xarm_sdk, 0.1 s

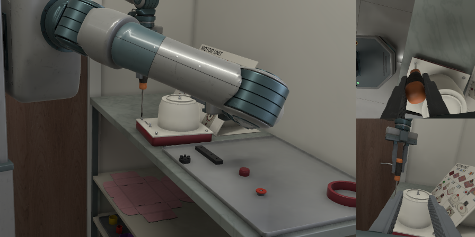R 520 -137 198, 19 98 -5, 98 -19 0, 50. L 493 160 205, 0 0 -100, 98 18 0, 29. Base. Camera -430 -1273 554, 58 76 -28, 81 -59 5
right.set_servo_cartesian([519.9, -137.3, 198.0, -179.3, -87.1, 78.1])
right.set_gripper_position(334)
left.set_servo_cartesian([493.2, 160.0, 204.6, 180.0, 0.1, 100.2])
left.set_gripper_position(189)
base.move(0.0, 0.0, 0.0)

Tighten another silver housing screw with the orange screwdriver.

right.set_servo_cartesian([520.0, -137.1, 198.0, -179.3, -87.1, 78.1])
left.set_servo_cartesian([494.7, 160.1, 204.9, 180.0, 0.0, 138.2])
left.set_gripper_position(123)
base.move(-0.1, -0.1, 0.0)
